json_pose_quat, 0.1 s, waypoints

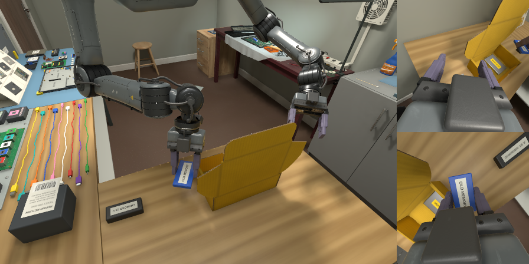R 492 -169 968, 26 -23 -94, -66 -75 0, 51. L 595 202 1029, 59 -70 -40, -76 -65 1, 80. Base. Camera 847 -343 1437, -66 40 -64, 53 85 0
{"right": {"position": [0.492, -0.169, 0.968], "rotation": [0.063, 0.920, -0.349, 0.166], "gripper": 0.051}, "left": {"position": [0.595, 0.202, 1.029], "rotation": [0.235, 0.761, -0.348, 0.494], "gripper": 0.080}, "base": [0.000, 0.000, 0.000]}

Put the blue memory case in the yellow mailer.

{"right": {"position": [0.505, -0.122, 0.968], "rotation": [0.044, 0.953, -0.245, 0.173], "gripper": 0.047}, "left": {"position": [0.595, 0.202, 1.028]}}
